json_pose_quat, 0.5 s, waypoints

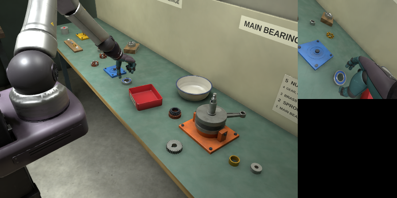R 569 327 60, 0 -1 -100, 100 10 0, 62, tips 15 8 124, 24 85 125, 7 85 125, -10 40 66, -22 39 59. Base. Camera -71 -602 692, 53 62 -58, 75 -66 -1
{"arm": {"position": [0.569, 0.327, 0.060], "rotation": [0.001, 0.671, 0.741, -0.003], "gripper": 0.062, "thumb": [0.015, 0.008, 0.124], "index": [0.024, 0.085, 0.125], "middle": [0.007, 0.085, 0.125], "ring": [-0.010, 0.040, 0.066], "little": [-0.022, 0.039, 0.059]}, "base": [0.000, 0.000, 0.000]}

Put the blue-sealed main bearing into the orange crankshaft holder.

{"arm": {"position": [0.569, 0.334, 0.042], "rotation": [0.001, 0.671, 0.742, 0.000], "index": [0.024, 0.086, 0.125], "middle": [0.007, 0.086, 0.125], "ring": [-0.010, 0.041, 0.066], "little": [-0.021, 0.039, 0.060]}}
